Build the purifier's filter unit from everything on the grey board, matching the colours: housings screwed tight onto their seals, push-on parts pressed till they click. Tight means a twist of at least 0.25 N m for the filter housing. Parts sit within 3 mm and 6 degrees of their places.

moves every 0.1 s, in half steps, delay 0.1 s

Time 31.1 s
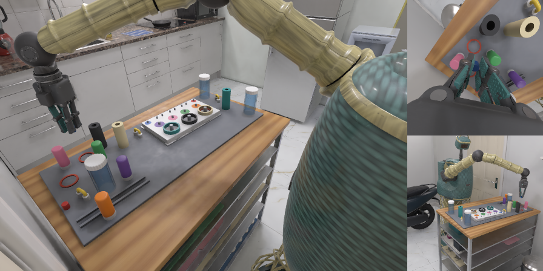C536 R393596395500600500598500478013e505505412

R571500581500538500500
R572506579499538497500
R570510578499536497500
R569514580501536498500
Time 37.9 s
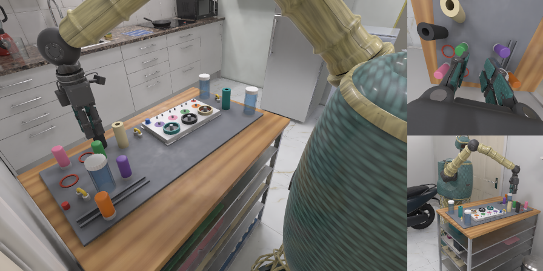C536 R413592380500600500565500424034e519482402

R463514400498492499500
R465522401499494502500
R467534407499494502500
R469546415499494502500e455548466
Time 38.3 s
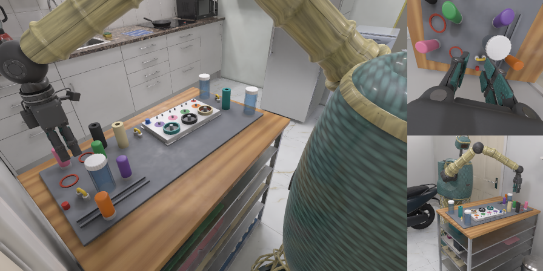C536 R404595359501600500569500428034e510487389

R474566433499494502500e454560490
R482580455e456564507
R493582478e465560520
R498572495e476546517
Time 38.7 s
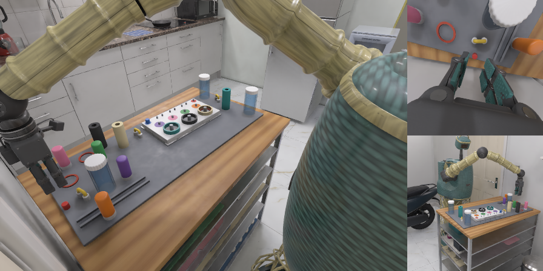C536 R399609344501600500572500431034e500500385

R502554501e485528508
R502532501
R500514500
hold
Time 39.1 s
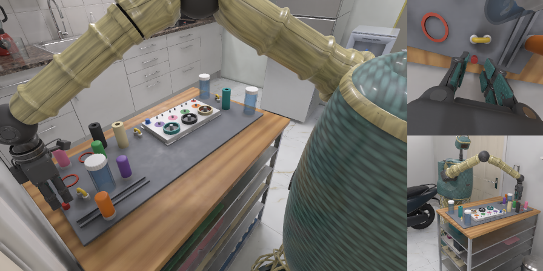C536 R399621343500600500572500431034e496507387

hold
R502500501
R502502501
R499508502501498498500e496510507
R498514504e492520516
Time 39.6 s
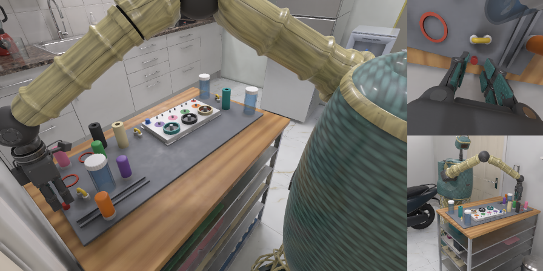C536 R399622343500600500572500431034e496507387

R498524504e491528522
R499530502e490526515
R500528500e493518505
R500518500e496510500
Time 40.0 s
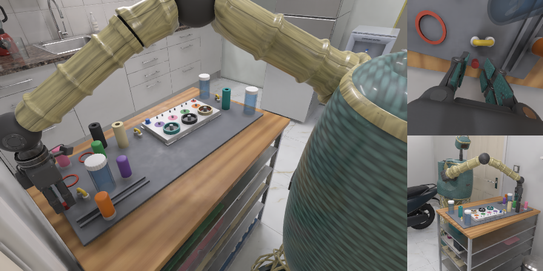C536 R398627344501600500573499431034e494512390

R500508500e498504499
hold
R500500500500500500466
hold
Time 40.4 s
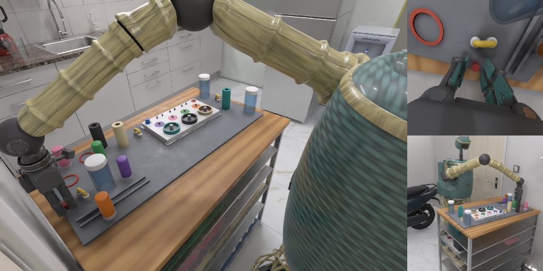C536 R398629344501600500573500431034e493514390

hold
hold
hold
hold
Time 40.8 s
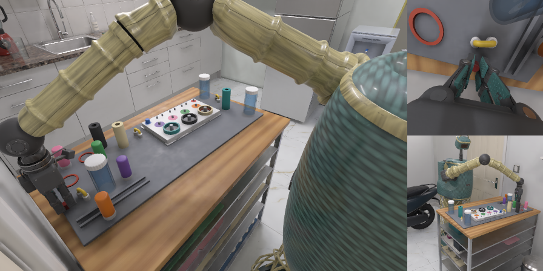C536 R398629344501600500573499431014e493514390

R501486498
R503468499
R502440501
R500420500
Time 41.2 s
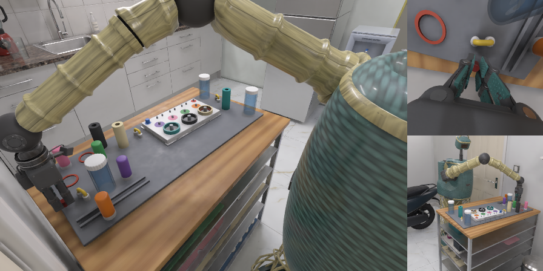C536 R398625344501600500573500431014e494512390

R500406500e524460506
R502402501e528458507
R510410516500502500500e531456514
R521424533500504500500e536456527
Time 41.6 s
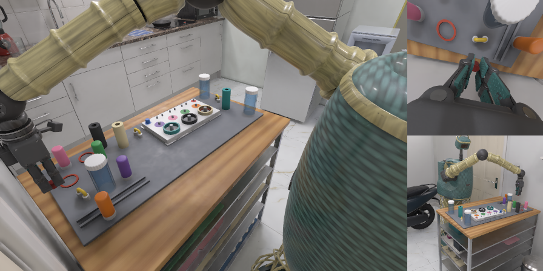C536 R398607344500600500573500431014e499503391

R534444560500508500500
R544460581501510498500
R550474591499510497500
R551484593499510497500e553468567
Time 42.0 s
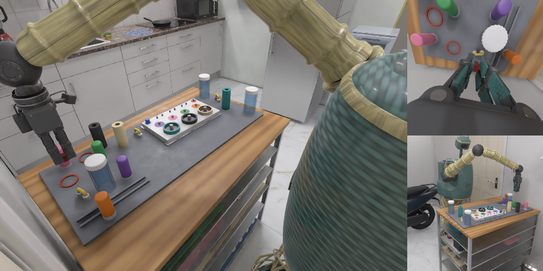C536 R407593358500600500568500427014e509492399

R553490594500512500500e554472566
R553494594500512500500e554474561
R553498594501512498500e553478559
R553500594501512498500e552480556
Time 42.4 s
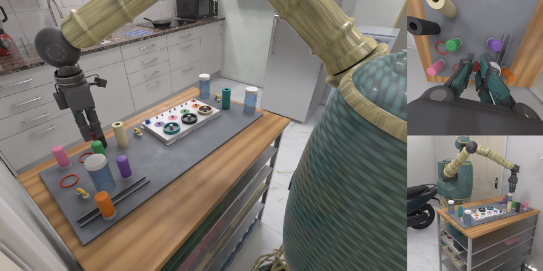C536 R418591379500600500562500421014e521485413

R553504594501512498500e553484554
R553504594501512498500e554488552
R551504593500512500500e553490550
R552508592500512500500e553492550
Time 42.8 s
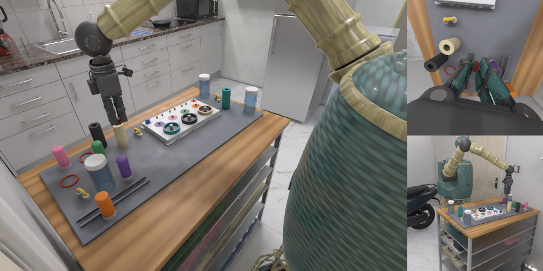C536 R430592399500600500554500416014e533482426

R552510592501512498500e552496549
R552510592501512498500e551498546
R551512593501512498500e552498544
R551512593500512500500e552500542
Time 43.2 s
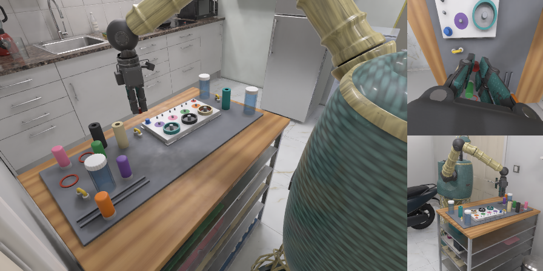C536 R441594419500600500546500411013e545481437

R552516592500512500500e552504542
R552516592503512499500e551506542
R552516592503510499500
R550516591500510500500
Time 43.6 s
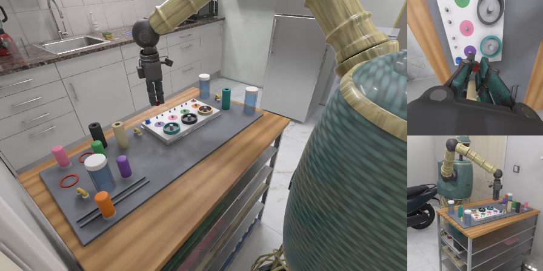C536 R453598440500600500538500408013e557482446

R550518591500512500500
R552520592501512498500e547514535
R550522591501512498500e546518537
R550522591501512498500e544520536
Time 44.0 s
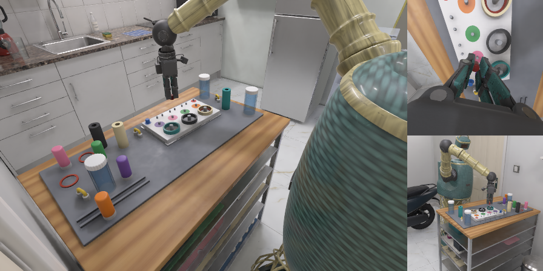C536 R465602460500600499530499405013e568484455

R550524591502512501500
R551528589502512501500
R549530585501510498500
R544532581501510498500e530526529
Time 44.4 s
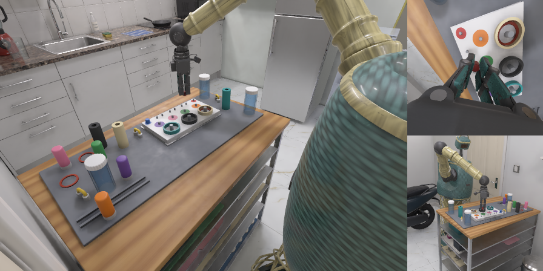C536 R476608480500600499521499402013e578489462

R537536568502508501500e524528528
R527536548502506501500e514522521
R515532523
R504524506
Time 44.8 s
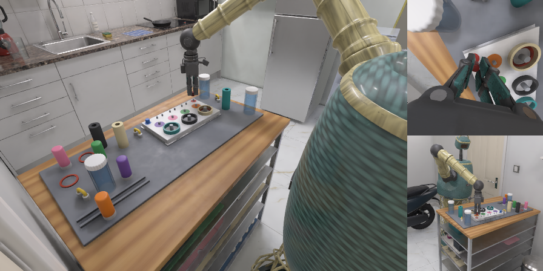C536 R483616493500600500516500401013e583495468

R500514500
hold
hold
hold
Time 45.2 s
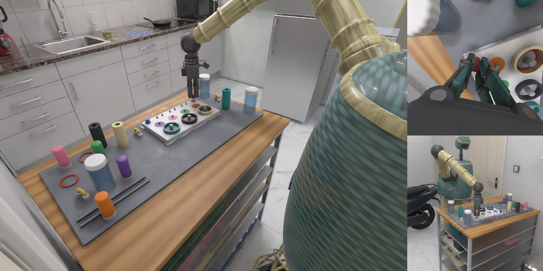C536 R483618493500600500516500401013e582496469

hold
hold
R499498497
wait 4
R499502497
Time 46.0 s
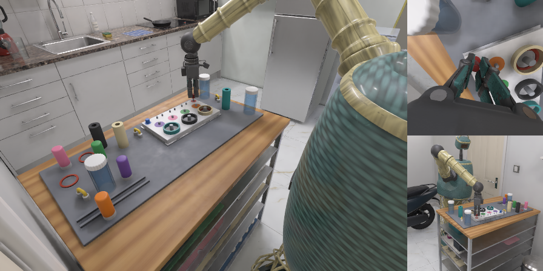C536 R483618493500600500516500401013e582496469

R499504497
R501508498
R500510500
R500510500
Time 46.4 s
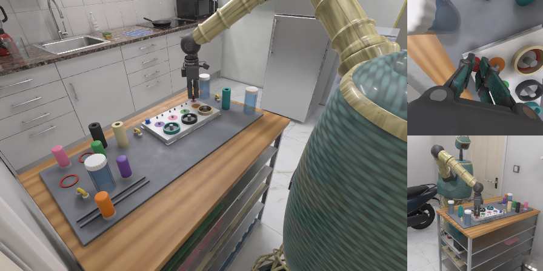C536 R483620493500600500516500401013e582496469

R498510499
R499510497
R501510498
R501510498
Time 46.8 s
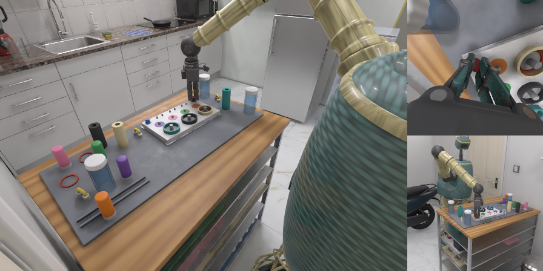C536 R483622493500600500516500401013e581497469

R500512500
R500514500
R499518497
R499522497
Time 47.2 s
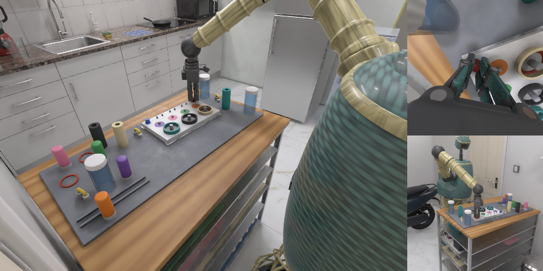C536 R483623493500600500516500401013e580497470

R500502500
hold
hold
hold
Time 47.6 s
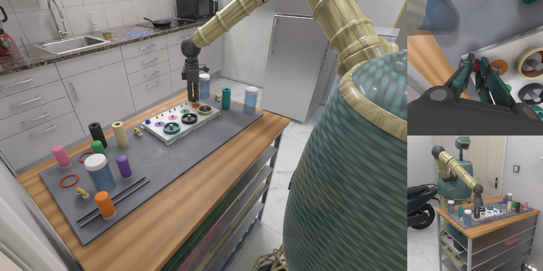C536 R483623493500600500516500401013e580497469

R498500499
hold
hold
R499498497
R499494497
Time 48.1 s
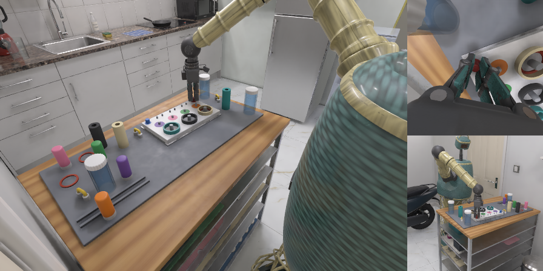C536 R483623493500600500516500401013e580497469

hold
hold
R499496497
R499498497500500500510
hold
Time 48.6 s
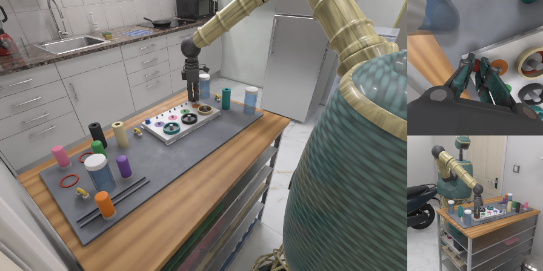C536 R483623493500600500516500401013e580497469

hold
hold
R500498500
R500484500
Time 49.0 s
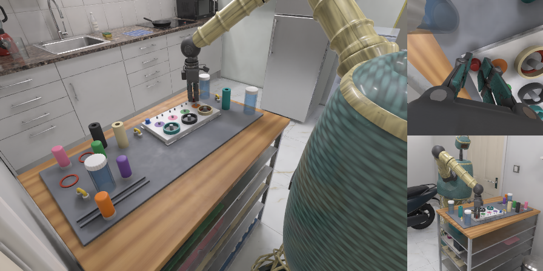C536 R483623493500600500516500401024e580497469

R501464498
R504438500500494500500
R510422503500484500500e540480496
R516424504500474500500e547486501
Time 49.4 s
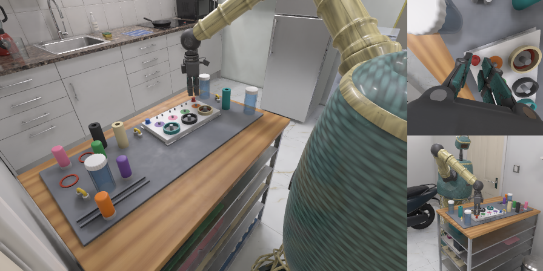C536 R484613493500600500519500402024e583494468

R521436506499468497500e547492504
R521450508499464497500
R521460508500462500500
R521468508500462500500
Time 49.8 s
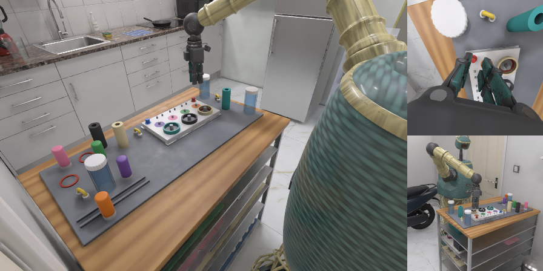C536 R488600495500600500543500410024e593492468

R523472507500462500511
R521478506501462498500
R521480506501462498500
R521484506500462500500e533518515
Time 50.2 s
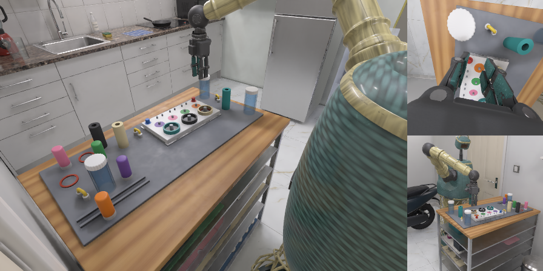C536 R493594497500600500567500426035e602493470

R521486508500462500500e535522515
R522490509500464500500
R521492508500462500500
R521492506501462498500
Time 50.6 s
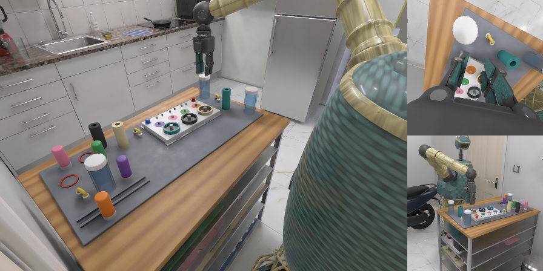C536 R498592499500600500585500448035e609497473

R521494506501464498500
R521498506500464500500
R521502506498462499500
R521506508498462499500e527526514
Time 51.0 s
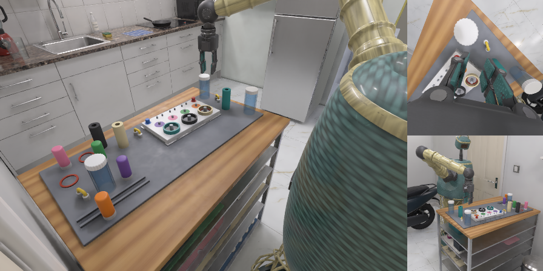C536 R503591500500600500597500474035e615500475

R521508508500462500500e527526514
R523512507500462500500e526524511
R523514507500462500500e524522510
R521520506501464498500e523526512
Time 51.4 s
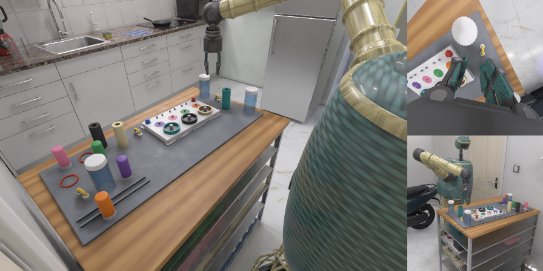C536 R508593502500600500600500503035e621505477

R521530508501464498500
R519550507500464500500
R517566506500466500500
R512574504500478500500
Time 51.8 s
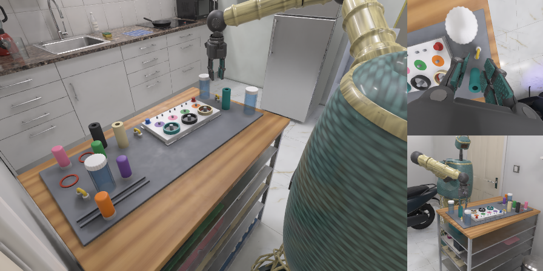C536 R512602504500600500595500530035e625511480

R506572501
R501556498e495522511
R499534497
R501514498
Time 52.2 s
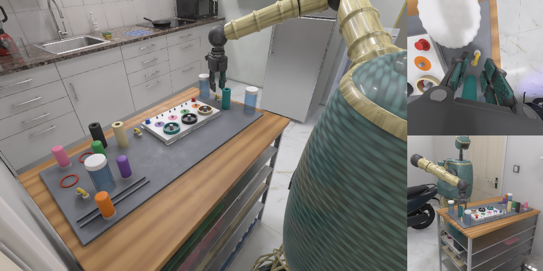C536 R513616505500600500593500537035e624517483

R499502497
R499498497
hold
R500500500
R500506500
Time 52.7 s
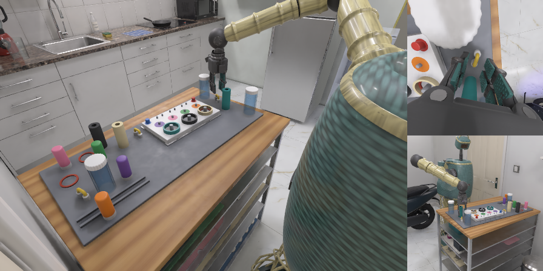C536 R513617505500600500593500537035e624518483

R501514498
R501524498
R503534499
R500538500
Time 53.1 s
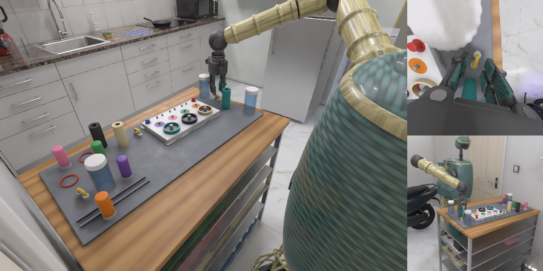C536 R513620505500600500593500537035e624518483

R500536500
R500526500
R501516498e502512505
R499506497
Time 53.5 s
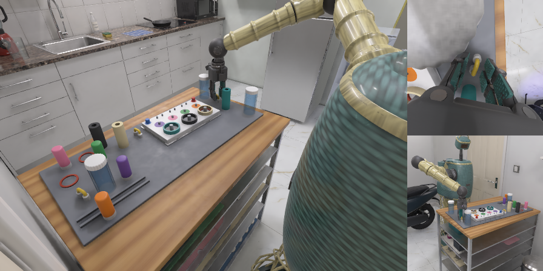C536 R514628505500600500593500537035e621520484

hold
hold
R501498498500500500466
hold
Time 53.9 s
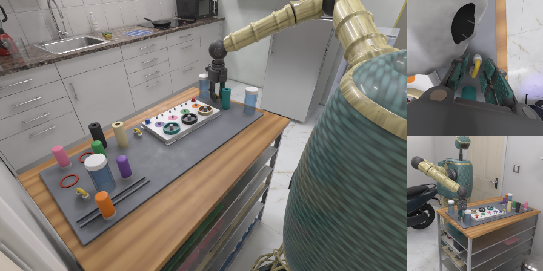C536 R513628505500600500593500537035e622521485

hold
R498500499
hold
hold
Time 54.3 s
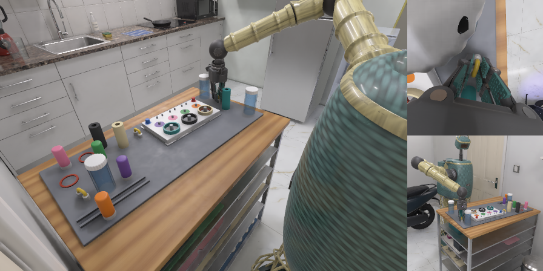C536 R514628505500600500593500536017e622522485

hold
R500484500
R500466500
R499438497
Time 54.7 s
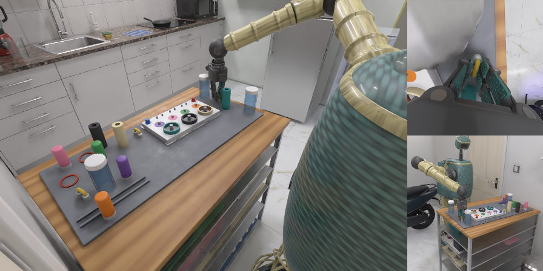C536 R514626505500600500593500537017e622521485

R500416496
R497398496500502500500e519472485
R492394494500506500500e513470484
R476410486500518500500e488462483
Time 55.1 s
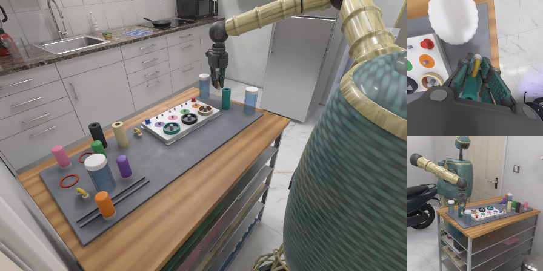C536 R513608505499600500594501535017e626516482

R460430477501530498500e466456483
R452458471501536498500
R450480470500538500500
R452496471500538500500
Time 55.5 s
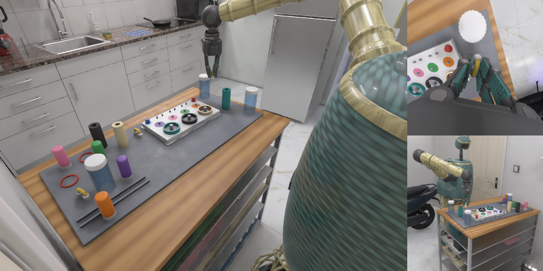C536 R505595500500600501599500513017e621507478

R451504473500538500500
R449510472499538502500
R450514470499538502500
R452520471499538502500e445488490
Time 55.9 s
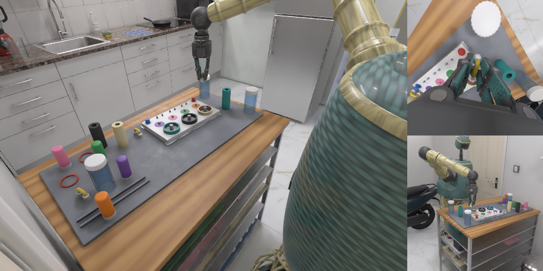C536 R494596494500600500599500484017e608501475

R450524470500538500500e443490489
R452528471500538500500
R450532470502538501500
R450538470501538503500
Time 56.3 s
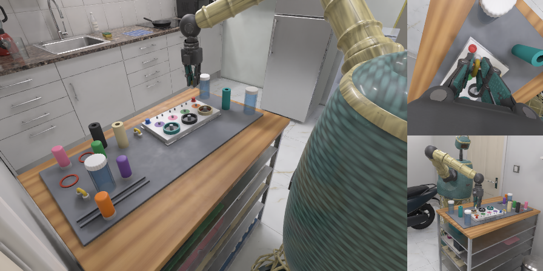C536 R483602488501600500590499456017e595498473

R452546471499538502500
R460552477500532500500
R469556482500526500500e450514497
R483548489
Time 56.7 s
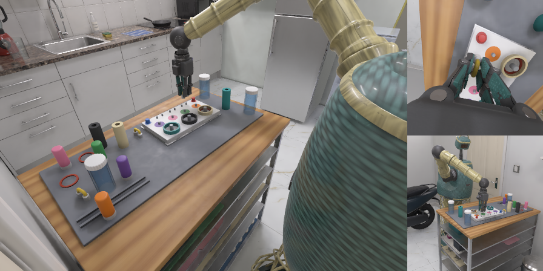C536 R474613482501600500576499435017e580497469

R495532497501504503500
R500516500
hold
hold
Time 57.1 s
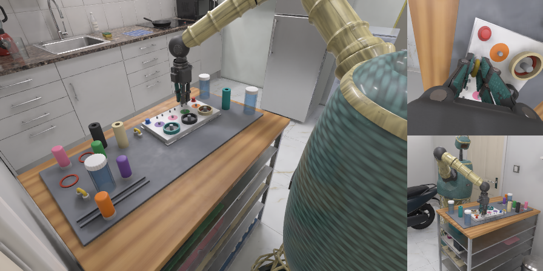C536 R472619482500600500573500431017e576500470

R501498498
hold
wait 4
R502500501
R502502501
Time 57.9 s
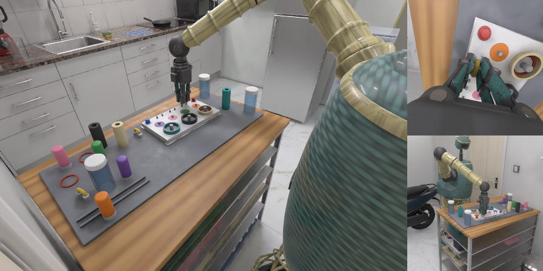C536 R472619481500600500573500432017e576500470

R500504500500502500500
R500508500
R500510500
R500510500
